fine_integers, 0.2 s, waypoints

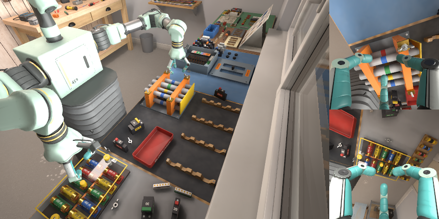R 451 -334 1012, 0 0 -100, -16 -99 0, 42, tips 0 -29 133, 25 14 132, -25 14 133. L 416 404 909, 0 0 -100, 97 22 0, 61, tips 0 39 141, 33 -19 140, -33 -19 140. Base. Camera 814 -429 1492, -36 61 -70, 88 48 -4
45066,-33428,101153,31273,-2532,-44,4159,0,-2883,13290,2509,1428,13241,-2506,1394,13263,41561,40365,90892,19579,24558,12,6078,0,3905,14120,3281,-1913,14042,-3291,-1927,14029,0,0,0

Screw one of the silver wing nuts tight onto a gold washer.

45096,-33441,101142,31271,-2533,-48,4140,0,-2879,13298,2515,1440,13233,-2512,1406,13255,44451,41650,90649,19585,24543,39,4126,0,2805,13220,2281,-1313,13242,-2291,-1327,13229,-2,-4,5
